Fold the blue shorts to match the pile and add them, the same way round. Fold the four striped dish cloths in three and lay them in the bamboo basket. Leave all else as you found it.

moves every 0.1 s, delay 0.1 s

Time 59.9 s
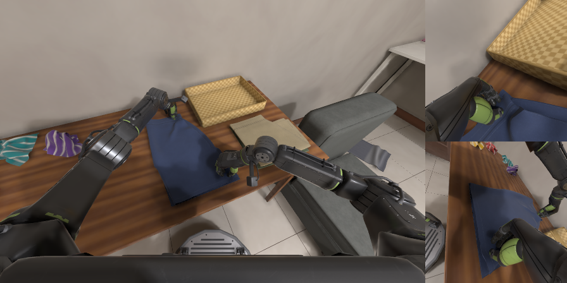C552 R517642319500600500405500530010t515535624i521560625m504559625r487560622l472562610e607597278 L452642404500600500504500400011t515466624i521441625m504441625r487440622l473438609e435583306 E500552

R500500498 L500499499t500499500
Rm500501500
hold
Ri500499500
R501497498t501486500i499512501m500514500r500510500l500511500 L500496498t500513500i500488500m500488500r500490500l500488500
R501491499t501470499i499527500m500524499r500521500l499518501 L500490498t500528499i500476500m500478500r500476500l499479501
R500482501500501500500t501464497i499533498m500532498r501519500l499523500 L499482496t500529499i500476500l500477500
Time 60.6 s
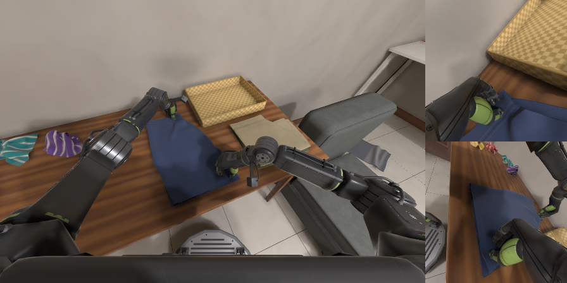C552 R517642319500600500405500530016t515531625i521562626m504563625r487563622l472565610e607597277 L452641404500600500504500400016t515469624i521438626m504438625r487437622l472435610e435583306 E500552

R499474502500503500500t500480498i500518498m500517499r501514500l501515499 L500475495t500515500m500485500r500485499
R499472506500507500500t499498500i501503500m500504501r500509500l502508498 L500475493m500492500l501494499
R500475511500511500500t499506501i501496501m500497501 L502478492500501500500r500497500
R500479518501514500500t500506501 L504482491t500499500
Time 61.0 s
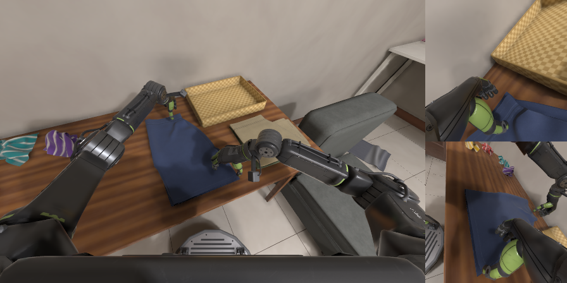C552 R518633320500600500406500535074t515501623i521590625m504589625r488585622l472588609e608594280 L452632403500600501504501400065t515494624i521414626m504415625r487414621l472412609e430582305 E500552

R500482525501515500500i500498500 L505485490500501500500t500499500
R500484531500515500500 L506487489
R500486538500516500500 L507489488500501500500
R500489544500516499500 L509491487
